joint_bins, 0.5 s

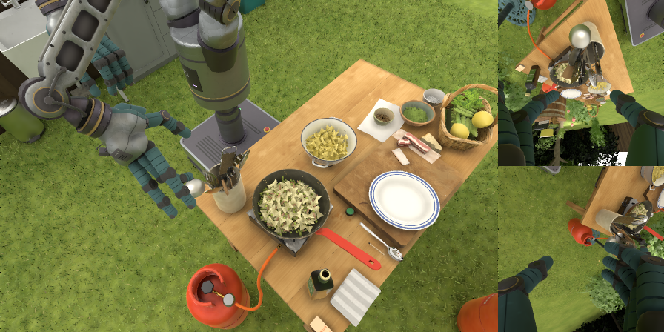R joints -22 27 16 103 -6 43 -77, 567 238 497, 7 45 -89, -46 81 37, 117, tips 0 -81 232, 37 65 234, 0 65 234, -37 65 234. L joints 12 32 -12 75 -37 92 41, 541 629 450, -50 27 -83, -56 -82 7, 120, tips 0 84 232, 37 -164 207, 0 -65 234, -37 -164 207. Torso joints 155. Camera 668 1140 1091, -30 -46 -84, -73 67 -10

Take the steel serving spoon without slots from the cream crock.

185 137 179 152 161 78 39 94 128 142 128 128 113 128 128 113 128 128 113 128 123 191 127 68 109 167 81 101 128 116 128 128 128 128 128 143 128 128 128 128 128
